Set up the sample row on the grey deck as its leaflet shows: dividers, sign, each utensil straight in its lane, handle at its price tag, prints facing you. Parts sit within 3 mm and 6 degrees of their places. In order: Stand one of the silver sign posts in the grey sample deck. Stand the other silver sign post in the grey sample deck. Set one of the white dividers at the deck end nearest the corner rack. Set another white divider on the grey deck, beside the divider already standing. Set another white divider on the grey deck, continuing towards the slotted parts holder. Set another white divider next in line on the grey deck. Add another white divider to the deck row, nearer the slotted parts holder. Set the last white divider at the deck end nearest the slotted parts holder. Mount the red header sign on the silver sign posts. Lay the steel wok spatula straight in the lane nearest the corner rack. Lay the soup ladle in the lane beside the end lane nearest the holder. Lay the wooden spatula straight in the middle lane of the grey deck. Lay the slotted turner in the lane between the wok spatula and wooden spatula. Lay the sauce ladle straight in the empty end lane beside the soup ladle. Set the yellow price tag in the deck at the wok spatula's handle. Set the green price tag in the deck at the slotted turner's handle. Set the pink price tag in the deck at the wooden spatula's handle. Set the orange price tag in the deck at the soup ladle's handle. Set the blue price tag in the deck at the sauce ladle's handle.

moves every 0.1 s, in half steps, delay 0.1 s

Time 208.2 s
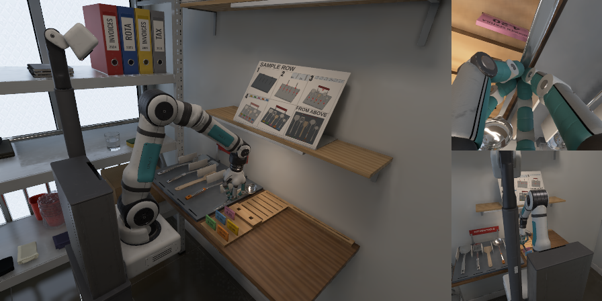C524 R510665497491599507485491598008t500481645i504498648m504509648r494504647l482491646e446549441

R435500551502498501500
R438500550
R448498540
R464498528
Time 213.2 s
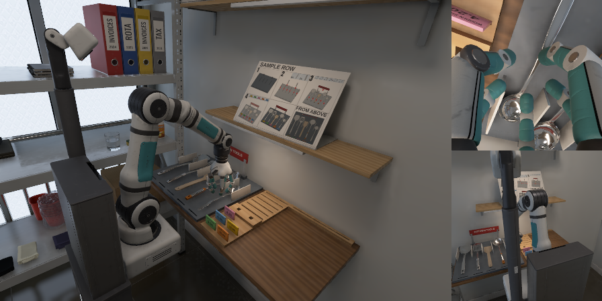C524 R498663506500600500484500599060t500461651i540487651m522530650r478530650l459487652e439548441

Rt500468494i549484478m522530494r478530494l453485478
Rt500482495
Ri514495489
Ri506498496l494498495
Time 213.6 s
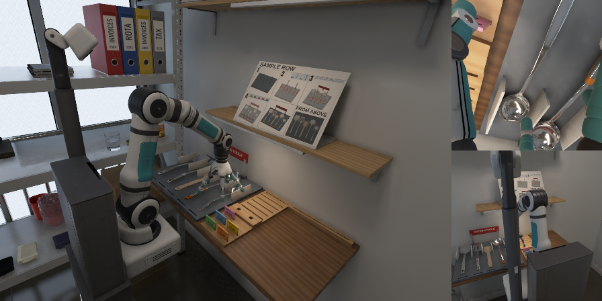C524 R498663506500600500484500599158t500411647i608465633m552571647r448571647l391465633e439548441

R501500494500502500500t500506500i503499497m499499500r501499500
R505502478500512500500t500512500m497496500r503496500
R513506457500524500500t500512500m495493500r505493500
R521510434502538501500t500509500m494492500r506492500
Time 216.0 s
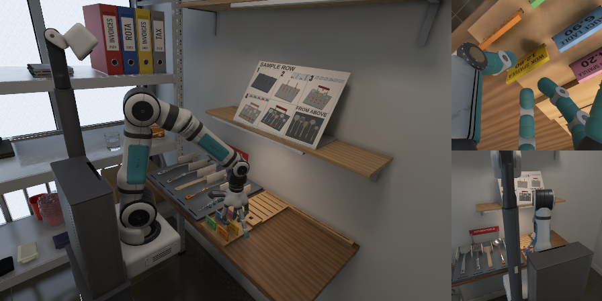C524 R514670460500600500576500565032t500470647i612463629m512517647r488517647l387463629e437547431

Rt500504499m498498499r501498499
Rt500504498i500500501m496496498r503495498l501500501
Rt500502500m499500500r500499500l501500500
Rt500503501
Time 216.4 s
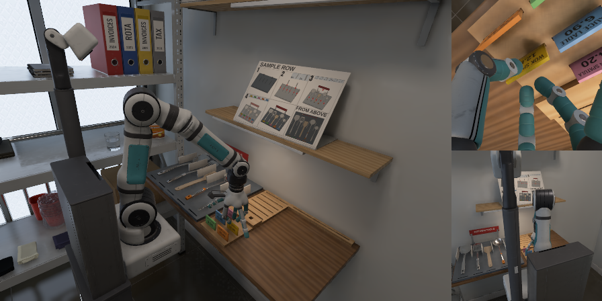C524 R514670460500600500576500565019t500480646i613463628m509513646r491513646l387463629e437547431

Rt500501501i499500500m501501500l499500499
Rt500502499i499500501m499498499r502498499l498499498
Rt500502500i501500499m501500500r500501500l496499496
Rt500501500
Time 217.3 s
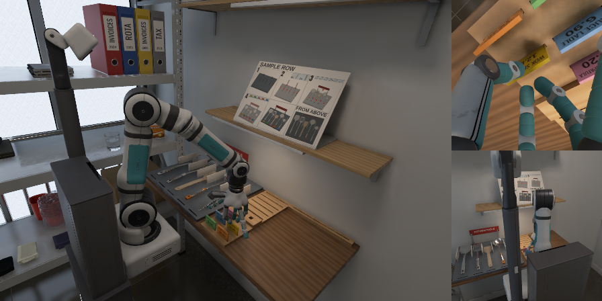C524 R514672460500600500576500565018t500483646i611464631m510513646r490514647l390464632e439547432

R501532498
R501518498
hold
R498498499
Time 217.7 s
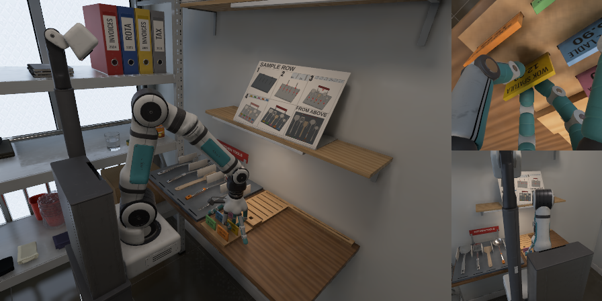C524 R514677460500600500576500565018t500483646i611464631m510513646r490514647l390464632e442548433

Rt500501500m499499500r501498500l497499497
Rt500505500m497496500r503496500
Rr503496500
Rt500505500m497496500r503495500
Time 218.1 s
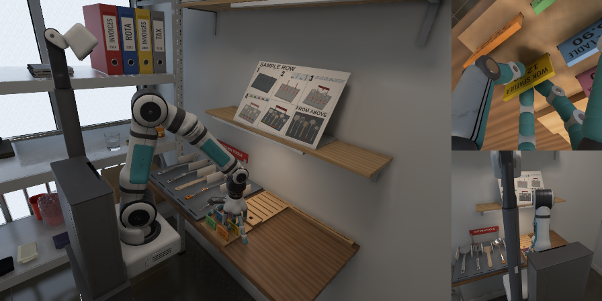C524 R514677460500600500576500565015t500485646i611464631m509512647r491512647l390464632e442548433

Rt500505500m497496500r503495500
Rt500505500m497496500r504495499
Rt500501500m496495500r505494501
Rt500503498i501500499m497497498r503496497
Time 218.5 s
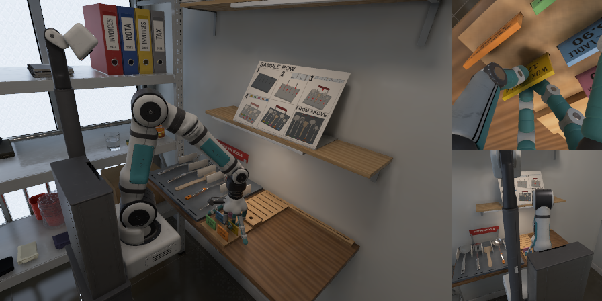C524 R514677460500600500576500565005t500490647i611464631m507508648r493508648l390464632e442548433

Rt500508494i499500501m495494494r506493493l500500499
Rt500514492i496501504m492491492r508490490l503501503
Rt500513492i494502505m492491492l505502504
Ri493502506l505502504
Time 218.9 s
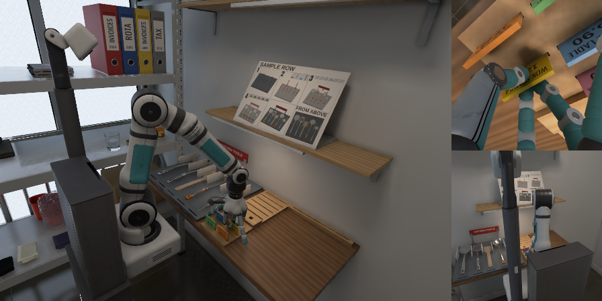C524 R514677460500600500576500565003t500491646i608465633m506507647r494507647l393465635e442548433

Ri494502505l505501504
Ri494502504l506502504
hold
R499496497
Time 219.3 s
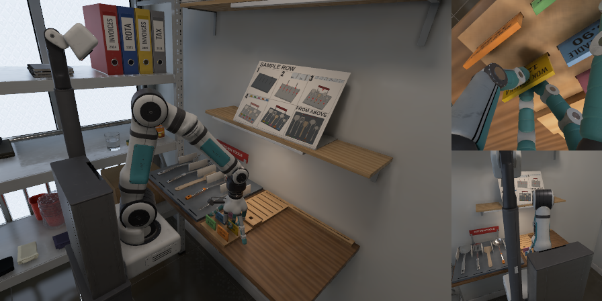C524 R514677460500600500576500565003t500491646i600467640m506507646r494507647l400468640e442548433

R497476498i495502503m492490493l504501502
R487458499i494502503l505501503
R452458508
R419470519i496501502r508490493l504501502
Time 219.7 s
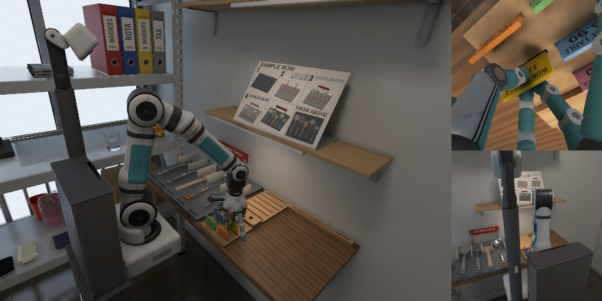C524 R512671460500600500576500565003t500491646i594469643m506507647r494507647l405469643e433547430

R407482544i495501502l502501501
R409492569
R413500582r508491493l502501501
R414500585
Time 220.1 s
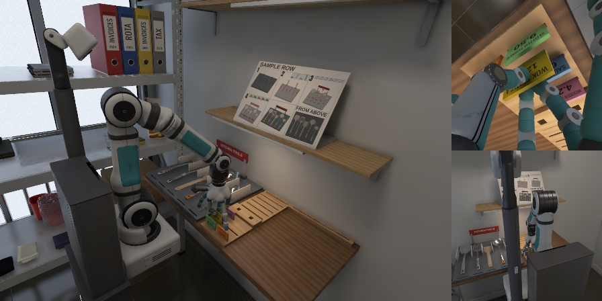C524 R494668469501600499576500565002t500491646i590470645m506507647r494507647l408470644e424547426

R414500585
R416500586
R416500586
R415500588
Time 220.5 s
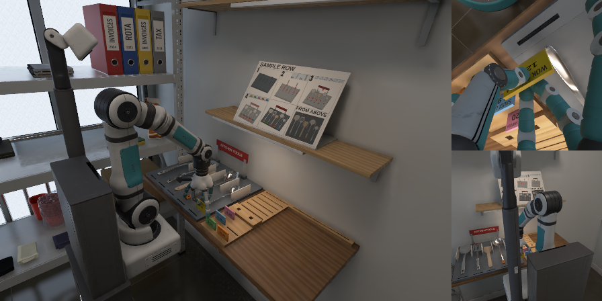C524 R476668487501600499576500565002t500491646i589471645m506507647r494507647l409471645e424547423

R415500588
R415500588
R415500588
R416500586
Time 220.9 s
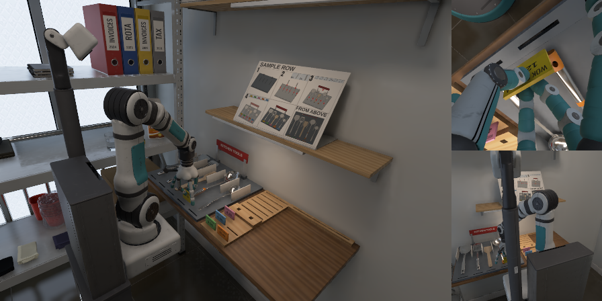C524 R457668506501600499576500565002t500491646i589471645m506507647r494507647l409471645e428547429

R416500586
R415498588t500513492m492490492r507492494l501500500
R415498588
R414500585
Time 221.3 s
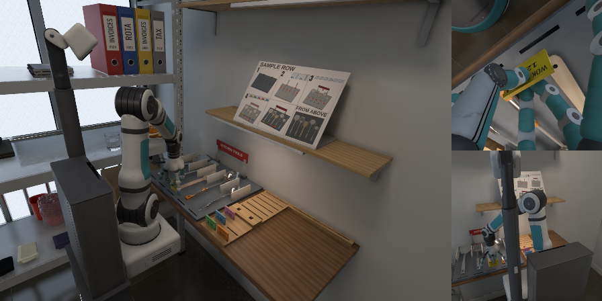C524 R439668525501600499576500565002t500491646i589471645m506507647r494507647l410471645e429548442

R414500585
R416500586
R422502583
R431504574
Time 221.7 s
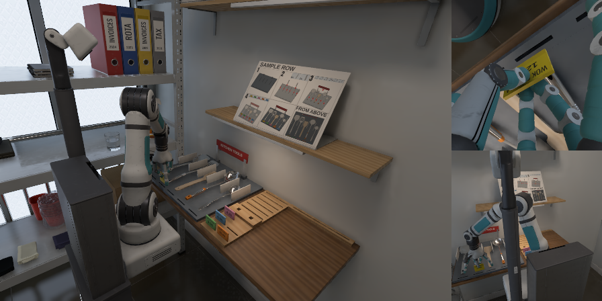C524 R418668546501600499576500565002t500492646i589471645m506507646r494507648l410471645e424553462

R446508564
R457510556
R468512549
R476510539
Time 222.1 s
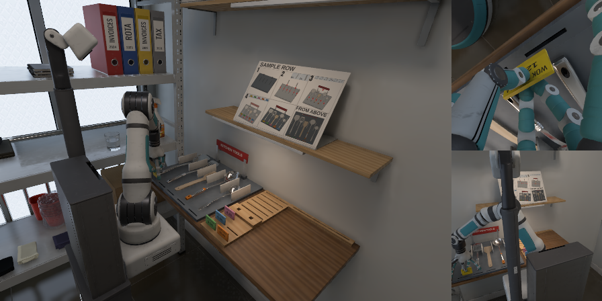C524 R408670559501600499576500565002t500492646i589471645m506507646r494507648l410471645e421558471

R486506522
hold
hold
hold
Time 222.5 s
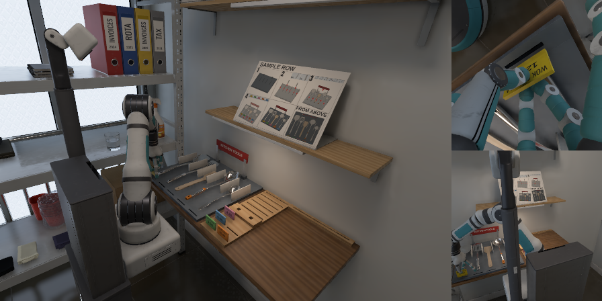C524 R404672564500600499576500565002t500492646i589471645m506507646r494507648l410471645e420561476

R495502493506500497500m492489492r507493495l501500500
R491506488512500495500
R492508489
R497510494
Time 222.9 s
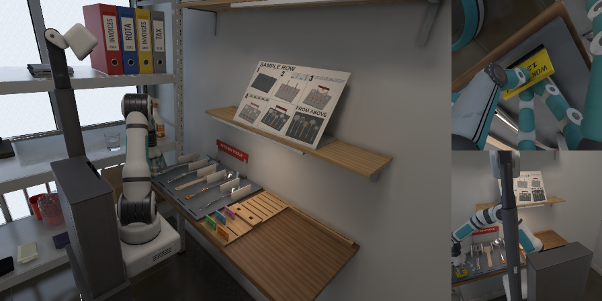C524 R403673563502600505576495565003t500492646i589471645m506507646r494508648l411471645e419559473

R499516497
R501516498t500510494m494492494r505494496
R501510498t500503498m498497498r502498499
Rt500499500m501500500r500501500
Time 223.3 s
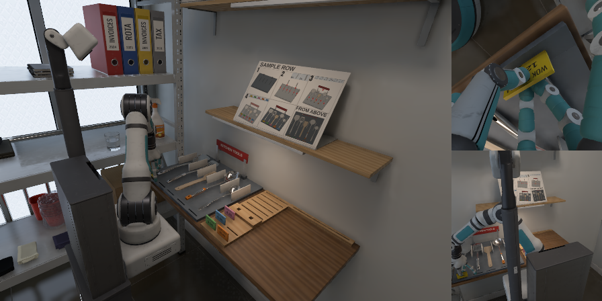C524 R403676563502600505576495565003t500492646i589471645m506508647r494508648l412471645e419560474

hold
Rt500499500m500500499r500501500
Rm500501499r499501499
Rt500497499i502500499m501502499r498502499l498500499
Rt500493500i509497495m503504500r496506499l491497495
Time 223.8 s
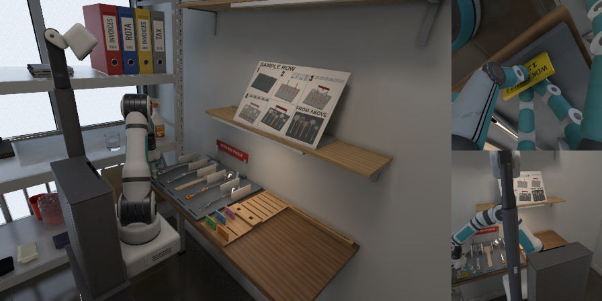C524 R403677563502600505576495565007t500489646i589471645m507509647r492510648l411471645e419560475

Ri513496493r497505499l487496493
Rt500497501i517495489r498503500l483495490
Ri514496490m501502500r500501500
Rl490497492
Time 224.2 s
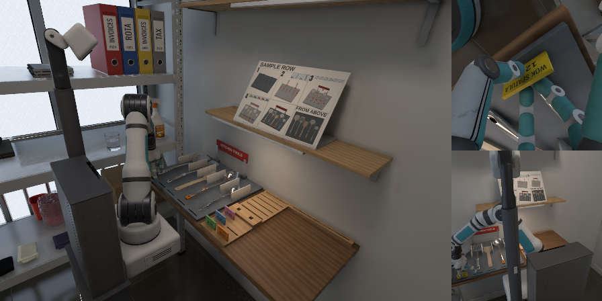C524 R403677563502600505576495565018t500483646i604466636m510513647r489514647l395466636e419560475

Ri506498495
hold
Rl498499498
R501494498
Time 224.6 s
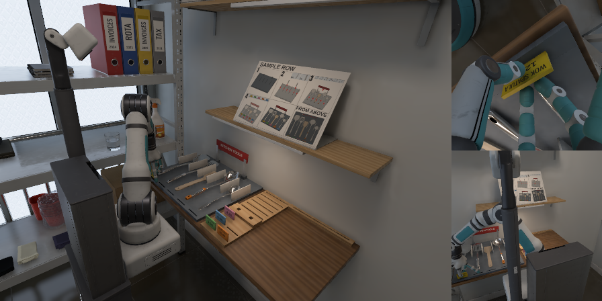C524 R403677563502600505576495565018t500483647i612464630m510514646r490514647l389464631e419560475

R501472498
R505450491l499500499
R528452465
R557470435
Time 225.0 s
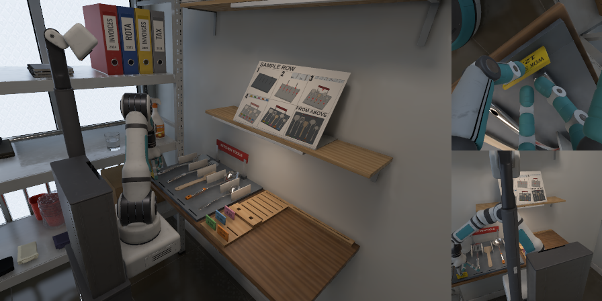C524 R403671563502600505576495565019t500483647i612464630m510514646r490514647l388464630e419559472

R575484418497500501500
R582492410
R582496406495500502500
R582496406
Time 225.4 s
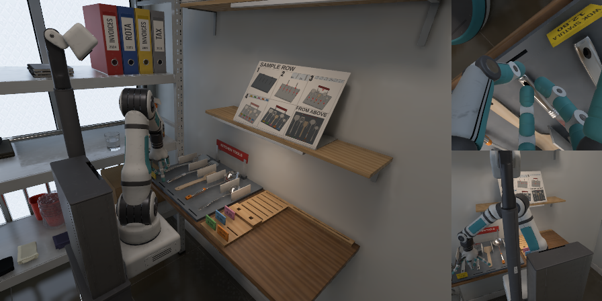C524 R420667544501600504576496565019t500483647i612464630m510514646r490514647l387464629e426550453

R584498407496500500500
R584498407496500500500
R583498409
R580498410497500501500
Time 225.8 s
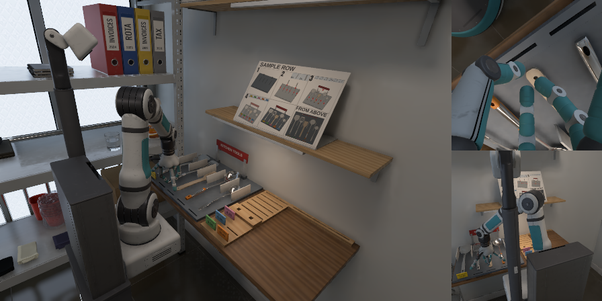C524 R436667527500600502575499566019t500483647i612464630m510514646r490514647l387464629e429548441

R573498417495500502500
R566500427494500503500
R563502432494500503500
R565502433495500502500
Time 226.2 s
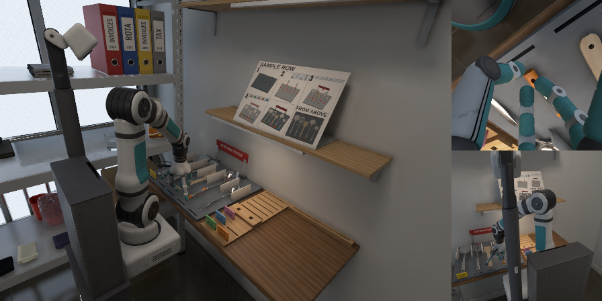C524 R452667509498600499575502566019t500483647i612464630m510514646r490514647l387464629e428547429

R566502431496500503500
R564502430495500504500
R564502430494500503500
R565502433495500502500
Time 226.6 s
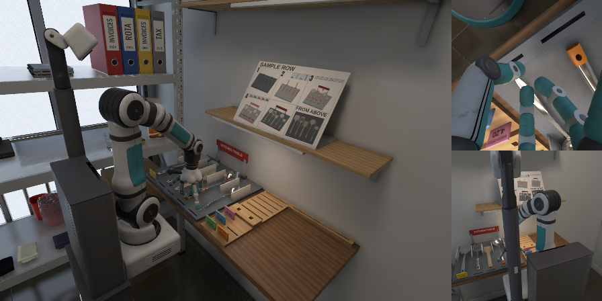C524 R467668492494600496575507566019t500483647i612464630m510514646r490514647l387464629e425547425

R565502433495500502500
R566502431494500503500
R566502431495500504500
R564502435496500503500
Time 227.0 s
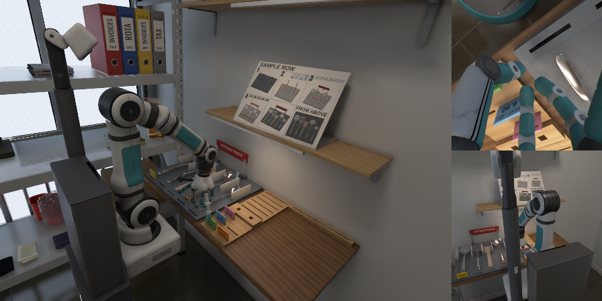C524 R479668479492599493575511565019t500483647i612464630m510514646r490514647l387464629e425547426

R554502443495500502500
R543502455495500502500
R525500475
R509500491
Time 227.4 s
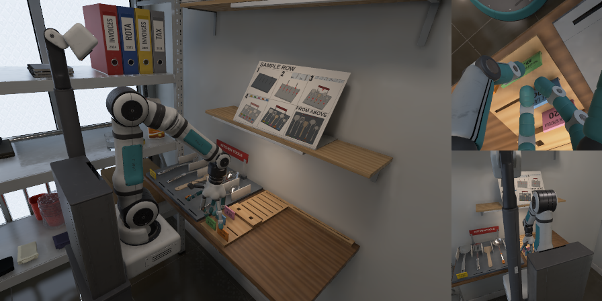C524 R491669467489599491575514565019t500483647i612464630m510514646r490514647l387464629e429547429

hold
hold
hold
hold
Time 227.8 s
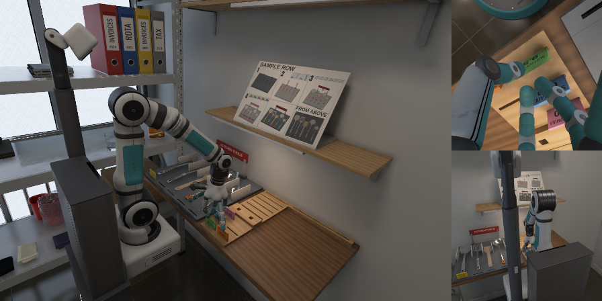C524 R491669466489599490575514565019t500483647i612464630m510514646r490514647l387464629e429547429

hold
R502500501
hold
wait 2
R497514496
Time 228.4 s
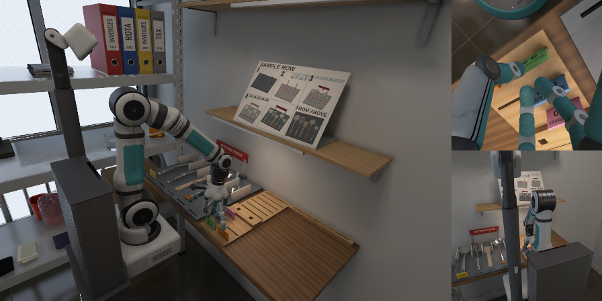C524 R491669467489599490575514565019t500483647i612464630m510514646r490514647l387464629e429547429

R497530494
R497536494
R497532496
R499518497
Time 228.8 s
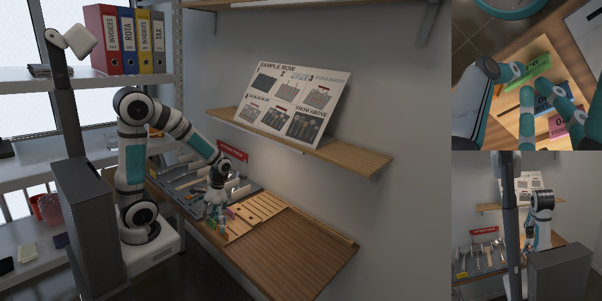C524 R491675466489599490575515565019t500483647i612464630m510514646r490514647l387464629e432547431

R499506497
hold
Rt500502500m499499500r501498500
Rt500505500m497496500r503496500
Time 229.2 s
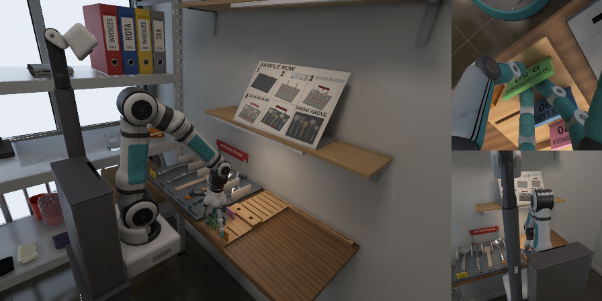C524 R490677466489599490575514565018t500483647i612464630m510514646r490514647l387464629e433547432

Rt500505500r503496500
Rt500505500m497496500r503495500
Rt500505500m497496500r503495500
Rt500505500m497496500r504495500
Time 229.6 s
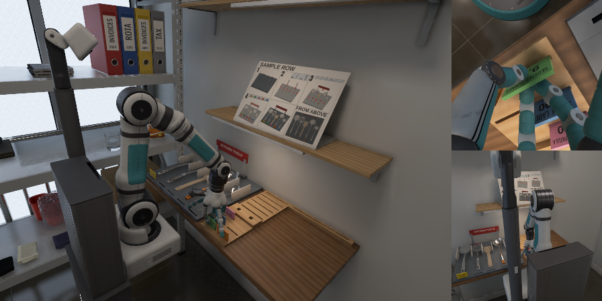C524 R490677466489599490575514565009t500489647i612464630m508510647r493510647l387464629e433547432

Rt500500499m496495500r501499499
Rt500504497m497497497r503496496l501500501
Rt500510494i496501504m495494494r506493494l505501504
Rt500515491i494502505m493492492r509489492l506502505
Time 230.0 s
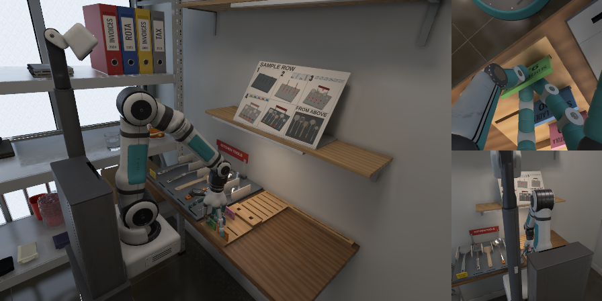C524 R491677466489599491575514565005t500489647i612464630m506508648r493508647l387464629e433547432

Ri494502505m493491493l506502505
Ri494502505l506502505
Ri494502505l506502505
Ri494502504l506502504
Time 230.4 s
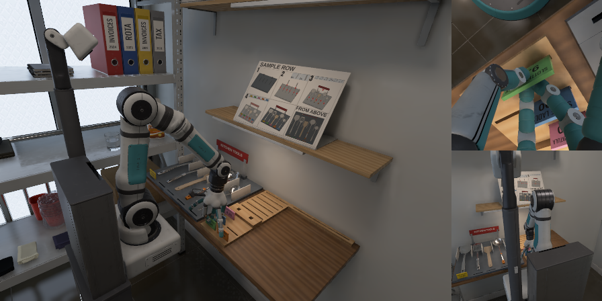C524 R491677466489599490575514565003t500492646i606466635m506508646r494508647l394466635e433547432

Ri494502504l506502504
R500494500i495502503r507489492l506502504
R497478501i494502504l507502504
R493460505i494502503l507502504
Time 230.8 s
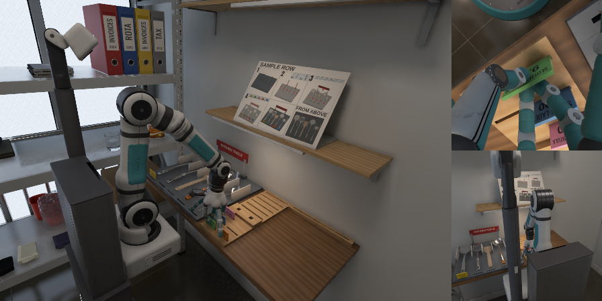C524 R490676466489599490575514565003t500492646i598468641m506508646r494508647l403468641e432547431

R470458525
R448468549t500512493i497501501l505502502
R433482568i496501502
R427494578
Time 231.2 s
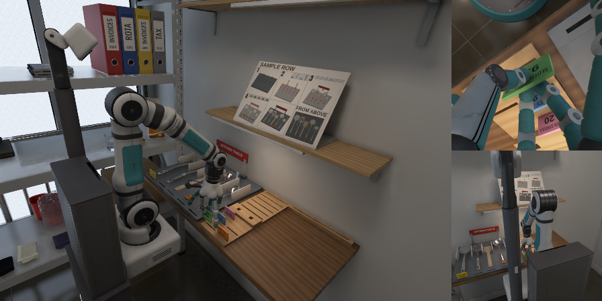C524 R484669472490599490575514565003t500492646i592470644m506508646r494508647l409470644e427547427

R424500583
R424500583
R424500583
R424500583
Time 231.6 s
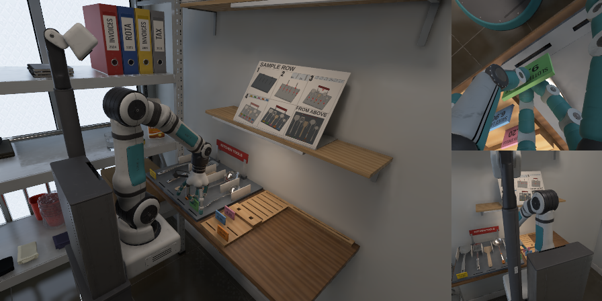C524 R468668489490599490575514565003t500492646i589471645m506508646r494508647l411471645e428547428

R424500583
R426500584
R426500584
R424500583r507488492
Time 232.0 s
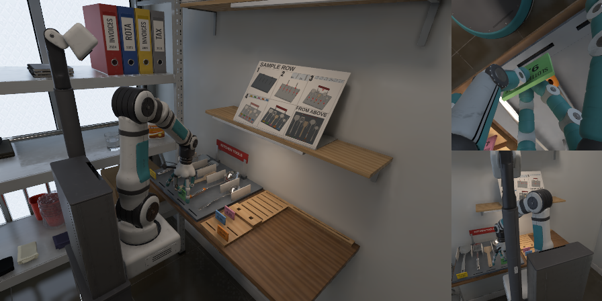C524 R449668510490599490575514565003t500492646i589471645m506508646r494508647l411471645e431547439

R424500583
R427500583
R435502576
R444504567
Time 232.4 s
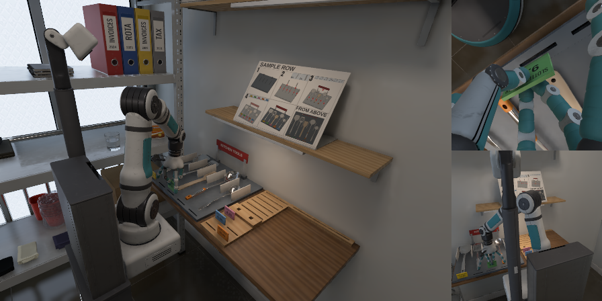C524 R433668528490599490575514565003t500492646i589471645m506508646r494508647l411471645e430550452

R455508560
R464510553
R471512544
R478510536
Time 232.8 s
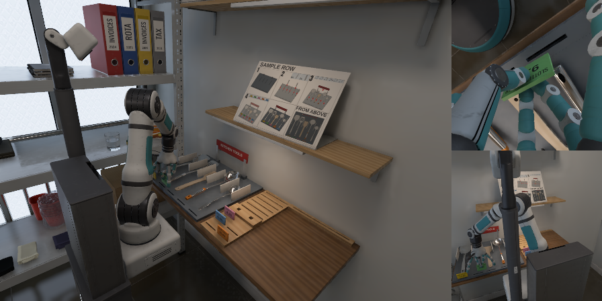C524 R424670541490599490575514565003t500492646i589471645m506508646r494508647l411471645e428554463

R488506521
hold
R499498497
hold
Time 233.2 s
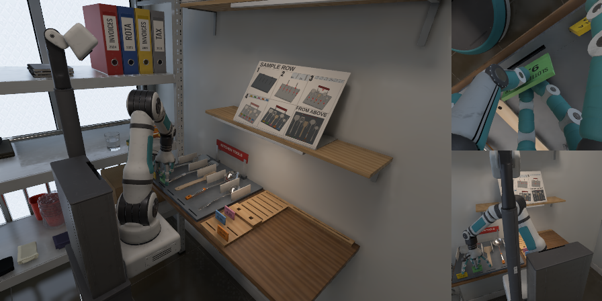C524 R422672545489599490575514565003t500492646i589471645m506508646r494508647l411471645e428555465

hold
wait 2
R500496496
Rm493492494r507487491
hold
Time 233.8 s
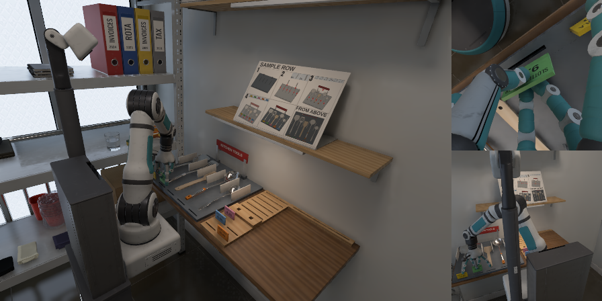C524 R422672545489599490575514565003t500492646i589471645m506508646r494508647l411471645e428555465

hold
R493504492506498494500
R487510486510496490500
R490512490509496491500
